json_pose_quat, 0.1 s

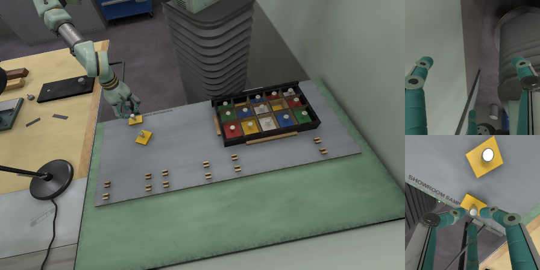R 161 -564 88, 0 1 -100, -45 -89 -1, 31, tips 0 -23 147, 20 12 147, -20 12 146. L 263 158 353, -12 39 -91, 4 -92 -39, 142, tips 0 82 147, 71 -41 147, -71 -41 147. Base. Camera 779 -590 679, -46 26 -85, 63 77 -11
{"right": {"position": [0.161, -0.564, 0.088], "rotation": [0.004, -0.972, 0.233, 0.000], "gripper": 0.031, "thumb": [0.000, -0.023, 0.147], "index": [0.020, 0.012, 0.147], "middle": [-0.020, 0.012, 0.146]}, "left": {"position": [0.263, 0.158, 0.353], "rotation": [0.199, -0.978, -0.033, 0.052], "gripper": 0.142, "thumb": [0.000, 0.082, 0.147], "index": [0.071, -0.041, 0.147], "middle": [-0.071, -0.041, 0.147]}, "base": [0.000, 0.000, 0.000]}

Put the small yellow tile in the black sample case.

{"right": {"position": [0.159, -0.566, 0.086], "rotation": [0.002, -0.972, 0.234, 0.000], "gripper": 0.030, "index": [0.020, 0.011, 0.146]}, "left": {"position": [0.264, 0.158, 0.353], "rotation": [0.200, -0.978, -0.033, 0.052]}}
